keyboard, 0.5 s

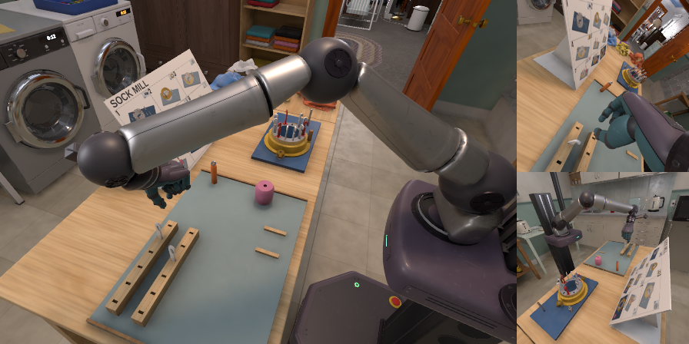R -172 474 416, 0 100 0, 30 0 95, 4, tips 15 33 124, 16 61 125, 6 43 74, -10 40 66, -22 39 59. Base. Camera 624, 5 67 74, 100 -7 0

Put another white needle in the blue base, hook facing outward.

> a13 f42 s14
